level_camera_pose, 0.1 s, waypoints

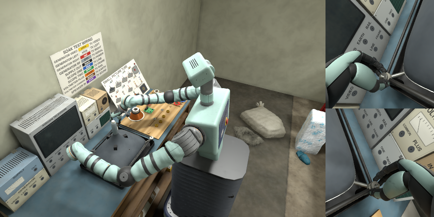R -309 1000 1068, 0 100 0, -100 0 -5, 15, tips 13 24 105, 20 52 106, 5 52 105. L -460 1001 770, 0 100 0, 54 0 -84, 15, tips 13 -25 104, 20 -52 105, 6 -55 105. Base. Camera 1868, 0 63 78, 100 0 0
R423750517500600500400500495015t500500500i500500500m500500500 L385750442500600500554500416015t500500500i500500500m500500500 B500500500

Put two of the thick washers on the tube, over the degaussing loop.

R423750517500600500400500495000t500503499i500498499m500498500 L385750442501600500553500415001t500496500i500502500m500503499 B500501500
